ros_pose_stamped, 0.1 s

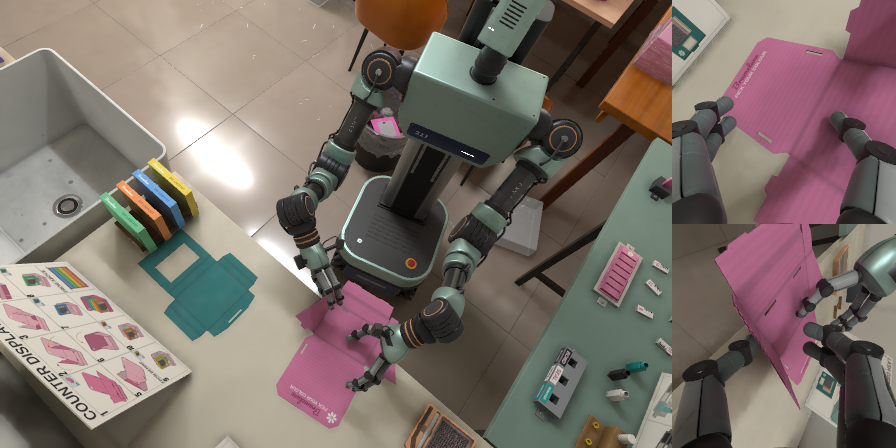R 631 -119 49, 49 66 -57, 35 46 82, 44, tips 0 -33 146, 12 28 146, -12 28 146. L 741 -11 41, 51 -55 -66, -86 -36 -36, 102, tips 0 59 145, 12 -60 147, -12 -60 147. Base. Camera 950 -99 1039, -46 -8 -89, -39 91 12
right_pose: {position: {x: 0.6314, y: -0.1190, z: 0.0491}, orientation: {x: 0.281, y: 0.841, z: 0.439, w: 0.144}}
right_gripper: {position: 0.0442}
right_thumb: {thumb_x: 0.0000, thumb_y: -0.0332, thumb_z: 0.1461}
right_index: {index_x: 0.0115, index_y: 0.0281, index_z: 0.1464}
right_middle: {middle_x: -0.0115, middle_y: 0.0281, middle_z: 0.1464}
left_pose: {position: {x: 0.7406, y: -0.0111, z: 0.0410}, orientation: {x: 0.719, y: -0.562, z: 0.404, w: 0.064}}
left_gripper: {position: 0.1017}
left_thumb: {thumb_x: 0.0000, thumb_y: 0.0587, thumb_z: 0.1454}
left_index: {index_x: 0.0115, index_y: -0.0601, index_z: 0.1467}
left_middle: {middle_x: -0.0115, middle_y: -0.0601, middle_z: 0.1467}
base: {forward: 0.0000, left: 0.0000, turn_left: 0.000}

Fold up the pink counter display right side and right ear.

right_pose: {position: {x: 0.6388, y: -0.1033, z: 0.0571}, orientation: {x: 0.262, y: 0.859, z: 0.421, w: 0.128}}
right_gripper: {position: 0.0277}
right_thumb: {thumb_x: 0.0000, thumb_y: -0.0273, thumb_z: 0.1452}
right_index: {index_x: 0.0115, index_y: 0.0284, index_z: 0.1464}
right_middle: {middle_x: -0.0115, middle_y: 0.0284, middle_z: 0.1464}
left_pose: {position: {x: 0.7411, y: -0.0103, z: 0.0350}, orientation: {x: 0.718, y: -0.564, z: 0.403, w: 0.058}}
left_gripper: {position: 0.1064}
left_thumb: {thumb_x: 0.0000, thumb_y: 0.0628, thumb_z: 0.1452}
left_index: {index_x: 0.0115, index_y: -0.0608, index_z: 0.1463}
left_middle: {middle_x: -0.0115, middle_y: -0.0608, middle_z: 0.1463}
base: {forward: -0.0001, left: 0.0001, turn_left: 0.000}
